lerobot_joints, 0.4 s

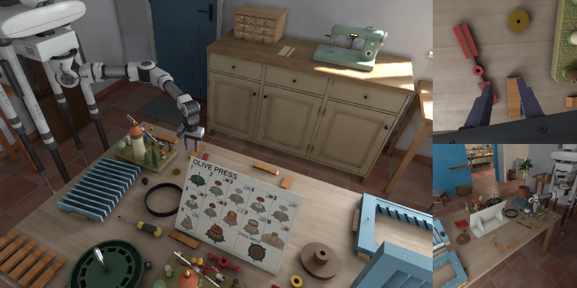R joints -42 89 95 71 88 85 51, 861 68 95, -1 -1 -100, -98 -18 1, 36. Torso joints 679. Base. Camera 1405 -787 972, -33 69 -64, 89 45 2
{"j1.pos": -41.7, "j2.pos": 89.2, "j3.pos": 95.3, "j4.pos": 70.7, "j5.pos": 88.1, "j6.pos": 84.9, "j7.pos": 51.0, "grip.pos": 33, "t1.pos": 678.7, "forward.pos": 0.0, "left.pos": 0.0, "turn_left.pos": 0.0}

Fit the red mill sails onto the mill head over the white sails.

{"j1.pos": -29.9, "j2.pos": 85.6, "j3.pos": 96.1, "j4.pos": 48.4, "j5.pos": 88.8, "j6.pos": 82.4, "j7.pos": 57.3, "grip.pos": 33, "t1.pos": 679.0, "forward.pos": -0.1, "left.pos": 0.2, "turn_left.pos": 0.0}
